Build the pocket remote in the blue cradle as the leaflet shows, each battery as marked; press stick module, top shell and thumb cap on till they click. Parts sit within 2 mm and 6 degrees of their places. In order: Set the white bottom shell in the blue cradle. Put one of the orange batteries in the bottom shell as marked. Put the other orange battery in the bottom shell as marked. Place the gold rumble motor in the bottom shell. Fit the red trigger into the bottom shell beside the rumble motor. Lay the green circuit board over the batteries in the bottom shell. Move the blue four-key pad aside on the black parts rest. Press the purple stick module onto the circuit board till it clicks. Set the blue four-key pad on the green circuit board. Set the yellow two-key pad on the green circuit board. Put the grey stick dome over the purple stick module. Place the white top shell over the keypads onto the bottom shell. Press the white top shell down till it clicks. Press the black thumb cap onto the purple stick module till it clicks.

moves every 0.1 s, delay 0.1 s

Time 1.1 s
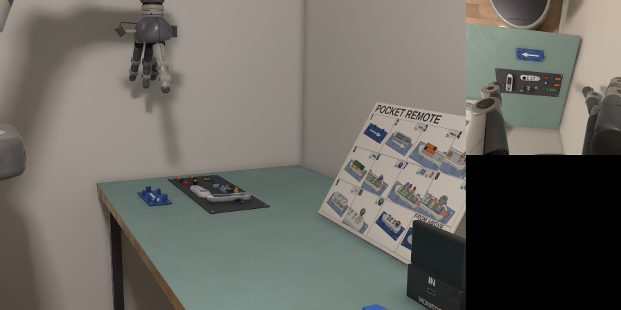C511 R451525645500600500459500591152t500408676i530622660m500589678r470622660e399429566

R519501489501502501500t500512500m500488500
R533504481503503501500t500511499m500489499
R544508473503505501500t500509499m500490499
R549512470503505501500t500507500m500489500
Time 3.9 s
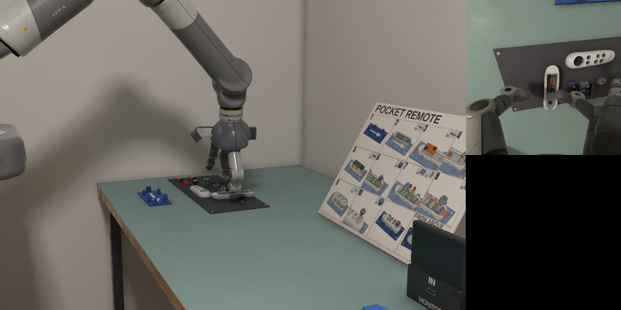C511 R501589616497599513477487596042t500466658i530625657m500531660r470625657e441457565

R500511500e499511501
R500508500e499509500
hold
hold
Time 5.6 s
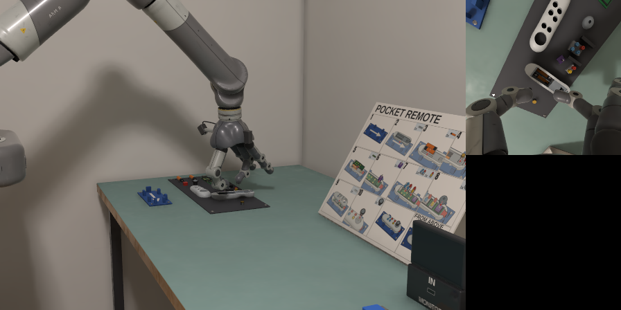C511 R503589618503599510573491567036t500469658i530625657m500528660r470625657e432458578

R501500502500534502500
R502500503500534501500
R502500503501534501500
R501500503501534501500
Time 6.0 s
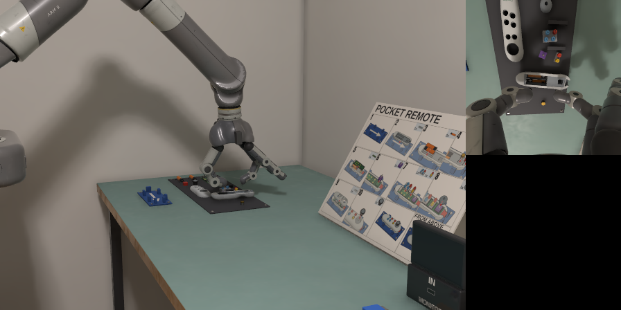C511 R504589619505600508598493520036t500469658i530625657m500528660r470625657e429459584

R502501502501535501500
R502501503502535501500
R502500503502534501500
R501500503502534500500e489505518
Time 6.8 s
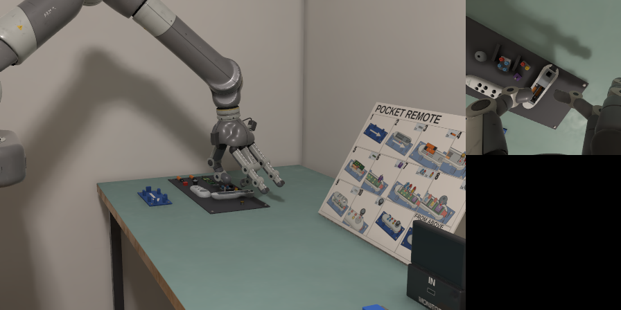C511 R505590621511599506564498423036t500469658i530625657m500528660r470625657e421463598

R501504503501530499500
R502504502501525499500
R501506501501517499500
R500507501501509499500
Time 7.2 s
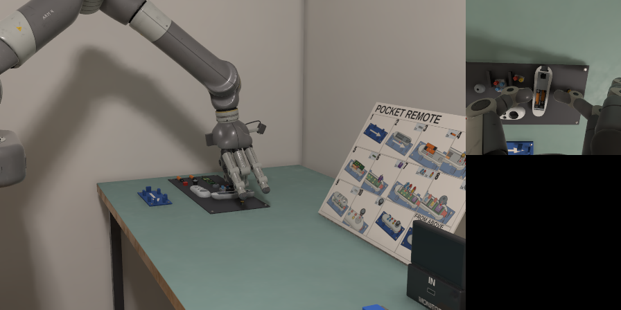C511 R506592623513599503530499405036t500469658i530625657m500528660r470625657e417467605

R500505500500504500500
hold
hold
hold
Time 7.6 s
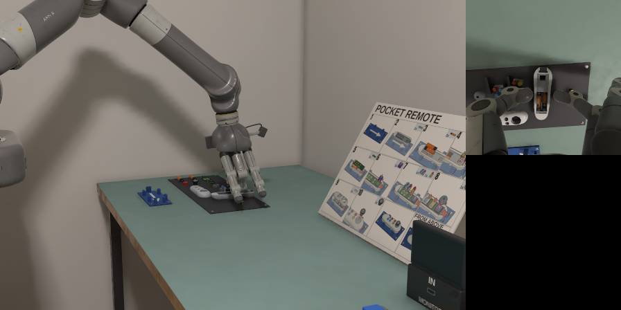C511 R506593623513599502526499404036t500469658i530625657m500528660r470625657e417468606

hold
R500502500500499500500
R501504500
R501505499
R500505499
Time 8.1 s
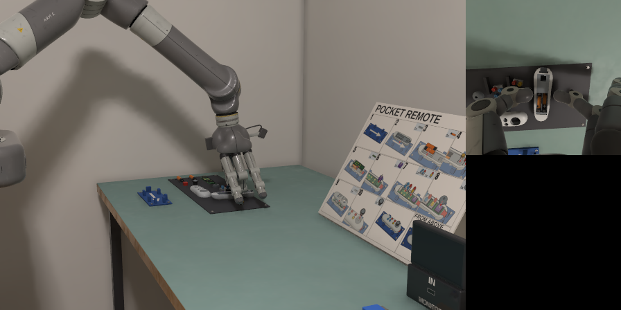C511 R506595623513599502527499404036t500469658i530625657m500528660r470625657e418469606

R500504500
R500502500
R500501500
hold
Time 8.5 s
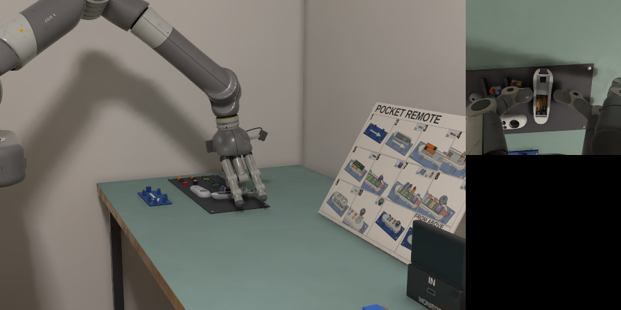C511 R506596623513599502527499404036t500469658i530625657m500528660r470625657e419469606

hold
Rt500506500m500495500
hold
Rm500495500
Rt500503500m500495500
Rt500498500m500500501
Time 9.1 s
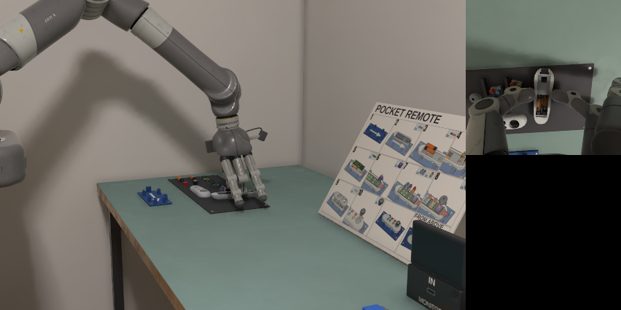C511 R506596623513599502527499404026t500474658i530625657m500524660r470625657e419469606

Rt500499499i500498501m500498499r500498501
Ri500496503r500496503
Rt500501500i500496504m500497499r500496504
Ri500499501r500499501
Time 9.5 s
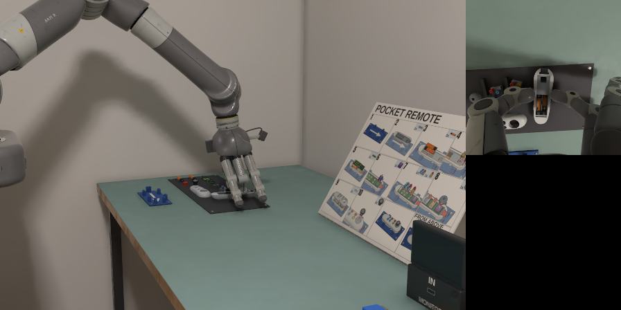C511 R506596623513599502527499404026t500473657i530618663m500523660r470618663e419469606

Rt500502500i500501499r500501499
hold
R499495500500499499500t500503499i500498501m500496499r500498501
R498486500500496499500i500495504m500495498r500495504
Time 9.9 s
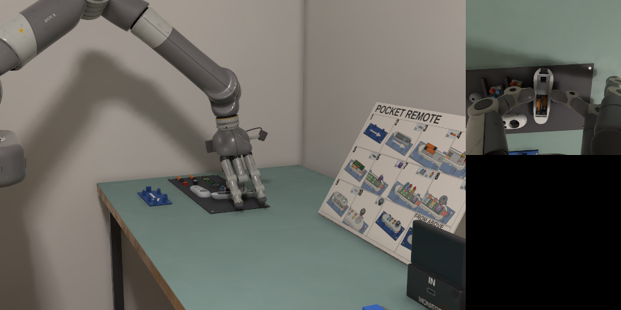C511 R506596623513599502527499404026t500473658i530618663m500522660r470618663e418469606

R495483499500487500500t500504499i500492506r500492506
R491487499500475501500i500492506m500494498r500492506
R488493499500467501500i500495503r500495503
R486495500500464500500i500497502r500497502
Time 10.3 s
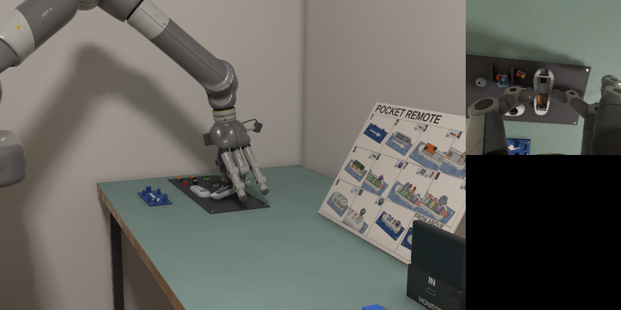C511 R503590622512599506553499415025t500474658i530610669m500522660r470610669e418461599

R485497500500463500500i500497502r500497502
R486498500500463500500i500496502r500496502
R487498499500464501500
R486498499500464501500
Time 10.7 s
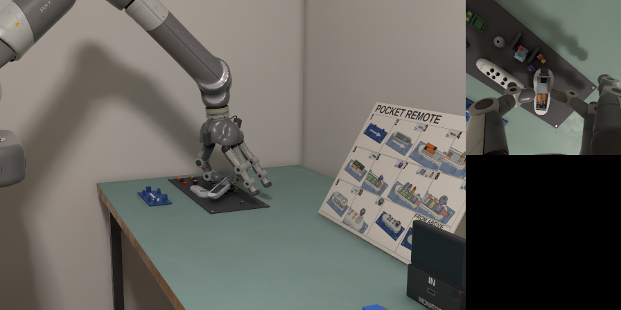C511 R497589623508599512590498457025t500474659i530606671m500522660r470606671e421455589

R486499500500464501500t500504498i500496502r500496502
R486499500500464501500
R486499500500464501500
R487499500500464500500
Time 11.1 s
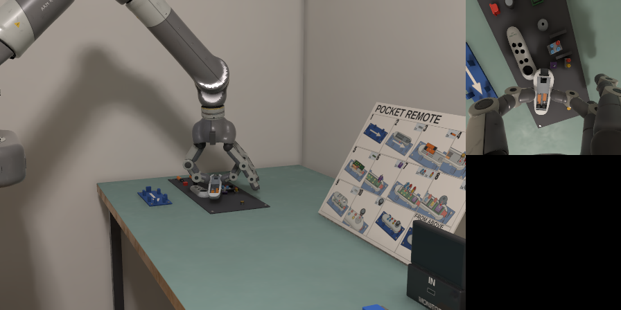C511 R490588622500599513599498512025t500474658i530602673m500522661r470602673e424453582

R487499500500464500500
R486499500500464501500
R486499500500464501500e504500495
R486500500500464500500
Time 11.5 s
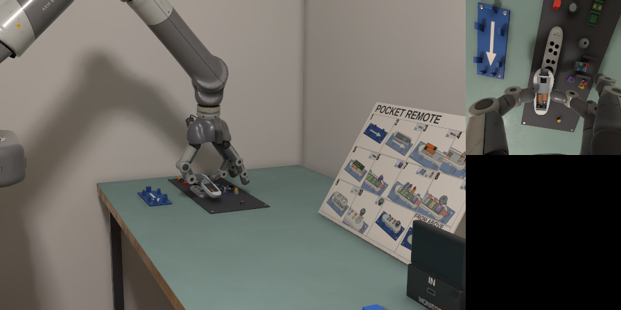C511 R484588622493599512578498563025t500474658i530601673m500522661r470601673e426452577

R486500501500464500500
R486500500499465501500
R487500500499465501500
R486500501500464500500
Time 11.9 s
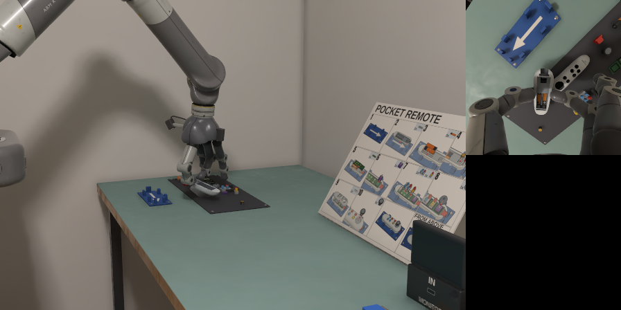C511 R478588622488599506532499595025t500474658i530601673m500522661r470601673e428452576

R486500501500464500500
R485500500500464500500
R485500501500464500500
R486500501500464500500
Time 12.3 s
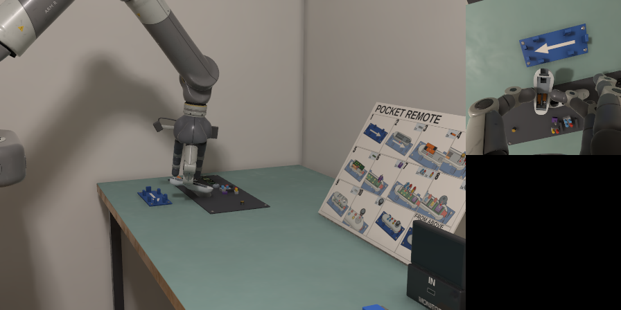C511 R471588622487599499476498597025t500474658i530601673m500522661r470601673e428451574

R486500500499464500500
R485500500499464500500
R484500501500464500500
R485500501500464500500
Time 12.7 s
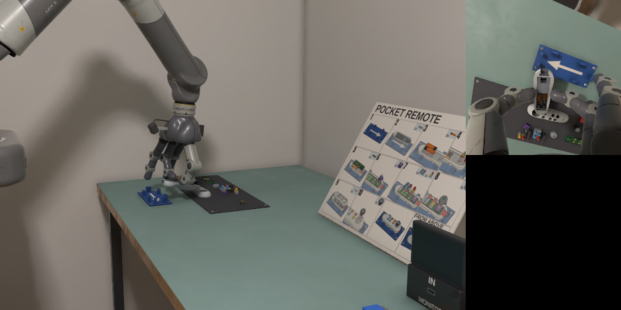C511 R465588623490599492428499569025t500474658i530601673m500522661r470601673e426450574

R486501500500464501500
R486501501500464501500
R485502500500465500500
R485502500500465500500
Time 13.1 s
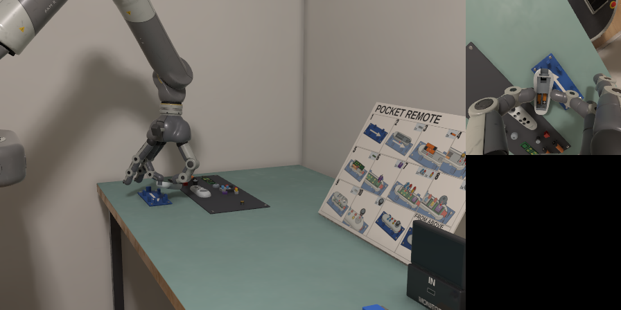C511 R458589623496599487401498514025t500474658i530601673m500522661r470601673e425449573

R486502500500467500500
R488502500500471500500
R490503500500478500500
R494505500500486500500
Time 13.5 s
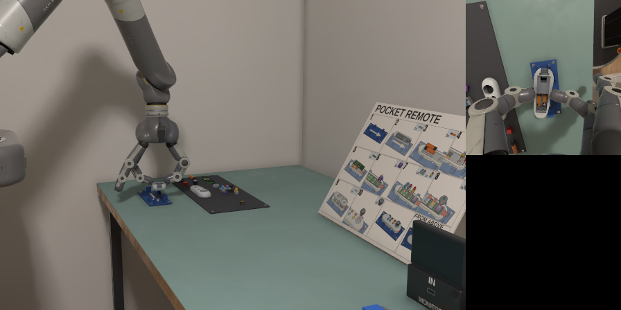C511 R453590623502599487404498472025t500474658i530601673m500522661r470601673e423447572

R497505500500493500500
R499502500
R499500500500500500500
R500500500500500500500
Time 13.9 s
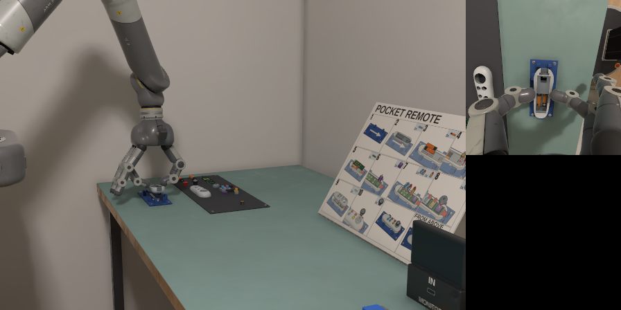C511 R452591623503599487407498463025t500474658i530601673m500522661r470601673e423448573

hold
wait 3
R500502499501499500500
R500504498502499501500
R500506498502499501500
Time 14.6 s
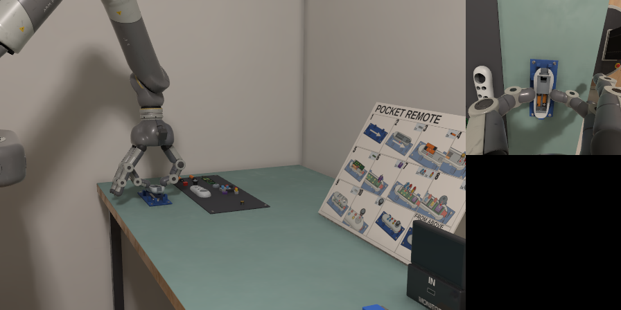C511 R452592623503599488407498462025t500474658i530601673m500522661r470601673e424448572

R500506500
R499506500
R500506500
R500505500
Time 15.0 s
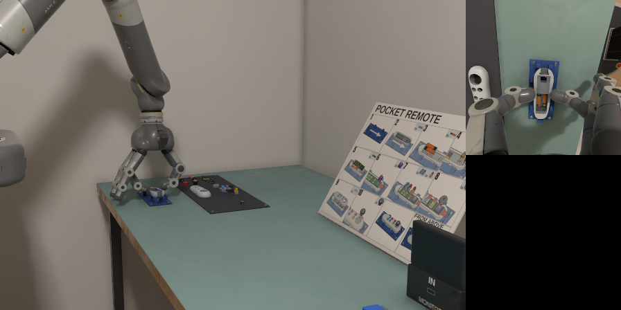C511 R452594622502599489408498462025t500474658i530601673m500522661r470601673e426449573

R500503500
hold
hold
R500500500
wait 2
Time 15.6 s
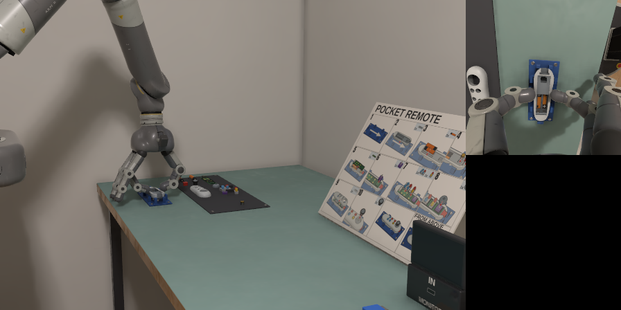C511 R452595622503599489408498462026t500474658i530600674m500523660r470600673e425449573

hold
Rt500502499i500499500m500496499r500499500
Rt500501500i500499500m500499500r500499500
Rt500499500i500501500m500501500r500501500
Rt500497500i500501500m500503500r500501500
Rt500496500m500504500
Rt500497500i500502499m500504500r500502498
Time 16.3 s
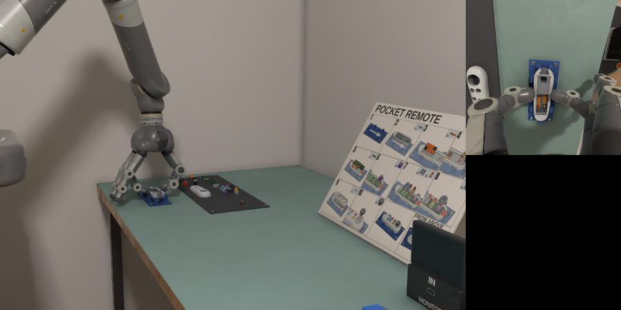C511 R452595622502599489408498462030t500472658i530602673m500525661r470602673e426449573

Rt500499500i500512492r500512492
Ri500516490r500516490
Ri500516489r500517488
Ri500512491r500512491
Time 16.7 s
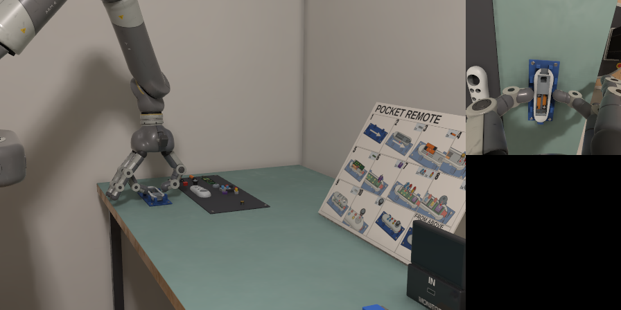C511 R452595622502599489408498462033t500471658i530617663m500527661r470616664e426449573

Ri500506494
Rr500504496
Ri500504496r500502498
R501497501t500507500m500493500
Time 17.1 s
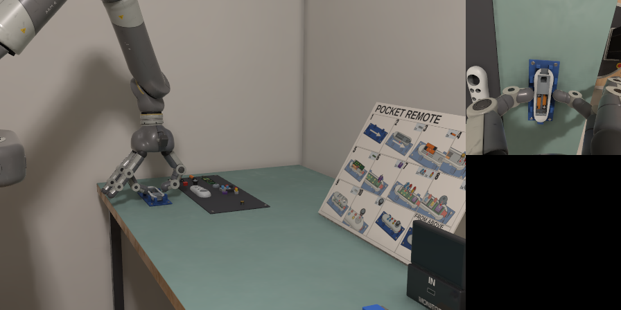C511 R452595622502599489408498462033t500471658i530619662m500527661r470624658e426449573

R501491503t500501499m500498499
R505488512t500502499i500503498m500496498r500497503
R512492530501500501500t500503500i500505496m500495500r500501500
R518498545502500502500
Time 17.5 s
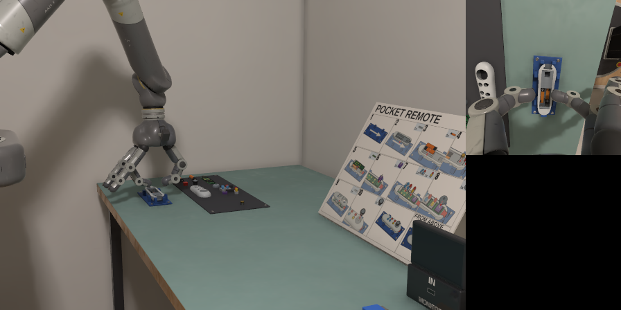C511 R454591629502600490408498462025t500474658i530622659m500522659r470624658e426450574

R521502550503501502500
R521501550503501502500t500504500m500496500
R521501550503500502500t500504500
R521501550503500501500t500504500
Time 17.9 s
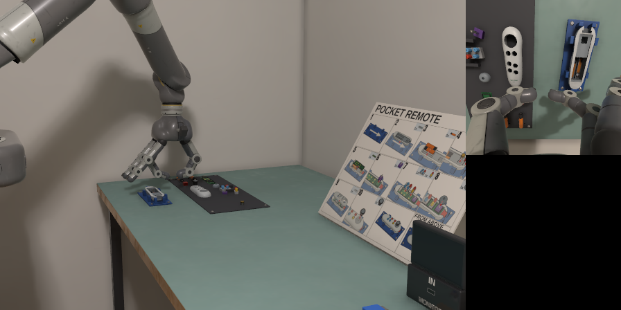C511 R464591654497600494408495462015t500479658i530623658m500517660r470623658e433463584

R519502548503500501500t500500499i500501499m500498499r500501499
R517502543503500501500t500502498i500498501m500495498r500498501
R515502535t500500499i500501499m500499500r500501498
R512503526502500500500t500502499i500501499m500498499r500501499
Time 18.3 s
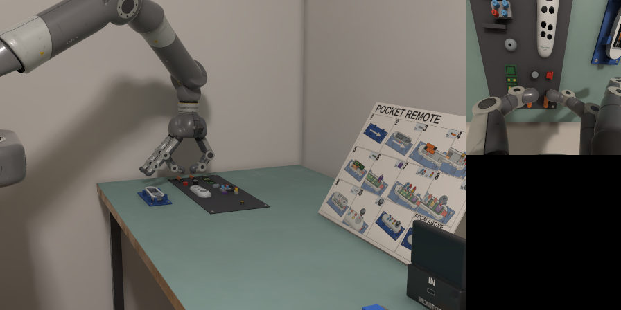C511 R471592670496600496408495462011t500480657i530620661m500514659r470619662e436476594

R507504517t500501501i500505496m500503501r500505496
R504504509i500505496
R502502504r500505496
hold
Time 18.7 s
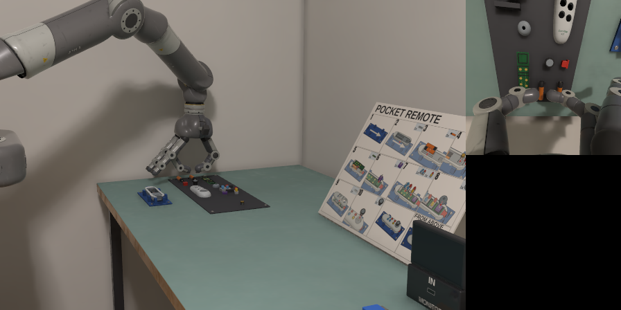C511 R473594676495600497408495462012t500481658i530624658m500516660r470624658e437482598

hold
Rr500502498
R499500499501500500500
hold
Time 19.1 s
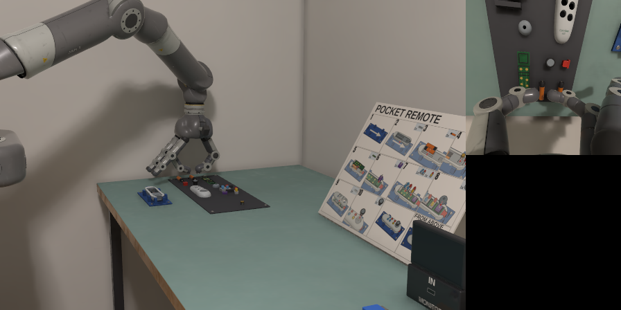C511 R473594676496600498408495462013t500481658i530623658m500517660r470623659e437481597

hold
hold
R500504501
R500507501
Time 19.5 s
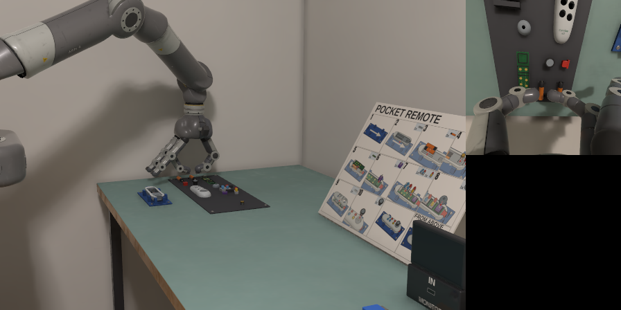C511 R473595676496600498408495462013t500481658i530623658m500517660r470623659e437481597

R500509501
R500508500
R500506499
R500503499500501500500
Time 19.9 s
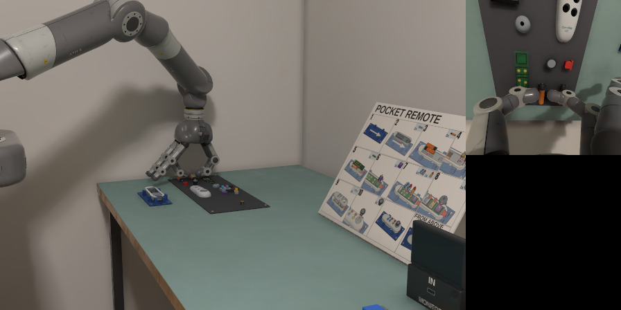C511 R473598676496600498408495462013t500481658i530623658m500517660r470623659e438483598

R500502500
hold
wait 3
Rt500505500m500495500r500502498
hold
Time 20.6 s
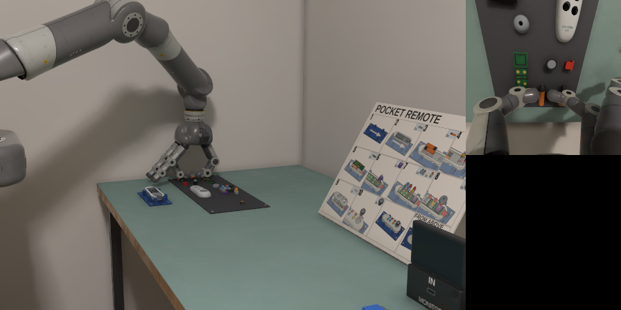C511 R473598676496600498407495463011t500481658i530623658m500516660r470623659e438484598

Rt500505500m500495500
Rt500504500m500495500r500502498
Rt500504500m500495500
Rt500500499i500501499m500498499r500502498
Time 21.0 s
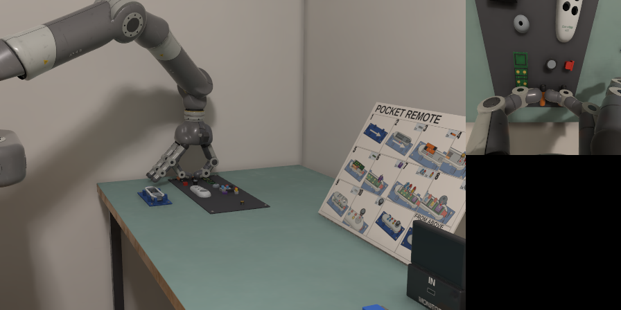C511 R473598676496600498407495463003t500486659i530623658m500512661r470622659e438483598

Ri500499501m500498498r500499500
Ri500497502r500499501
Ri500497503r500499501
Rt500502499m500498499
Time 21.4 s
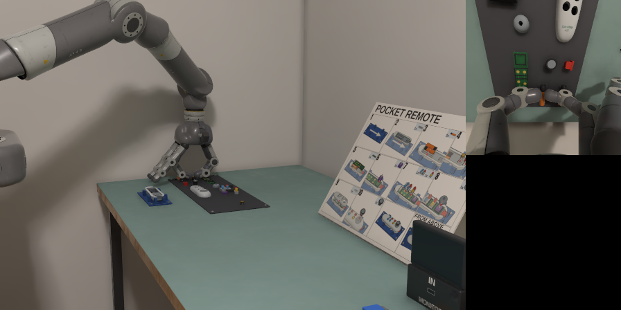C511 R473598676496600498407495463003t500485658i530620661m500511660r470618663e438484598

Ri500495504r500499500
Ri500497502
hold
R499494498i500498501r500496503
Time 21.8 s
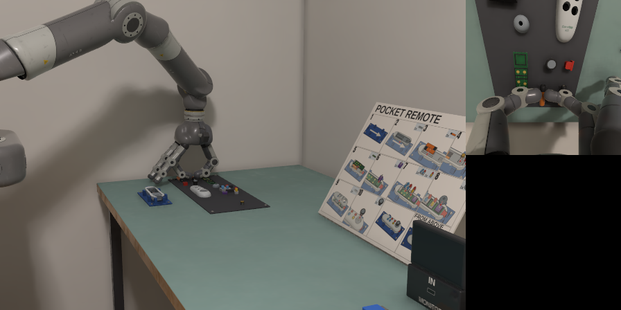C511 R473598676496600498407495463003t500485658i530616664m500511660r470617663e438484598

R498484495i500497502
R492480483499500499500
R483484464497500499500
R477491450496500499500
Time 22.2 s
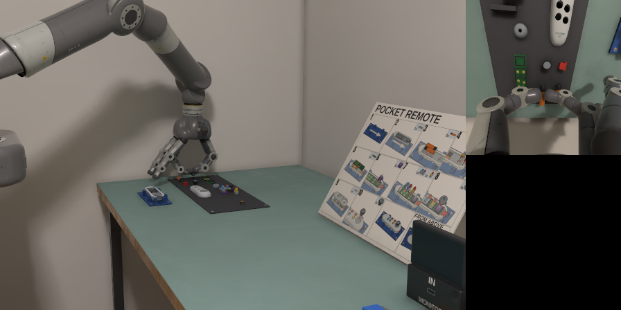C511 R469592667497600496407496463003t500485658i530614665m500511660r470614666e436473592

R475495445496501499500
R474498445496501499500
R475499446495500500500
R478500451495500500500
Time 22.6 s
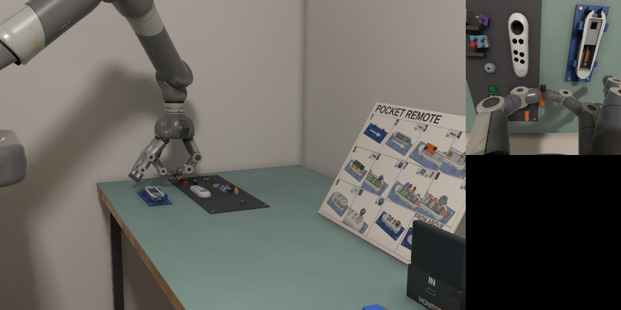C511 R459591646499600492407496464003t500485658i530614666m500511660r470613666e430457580

R481501459496501500500
R486502469497501500500
R491504480498500500500
R495504490
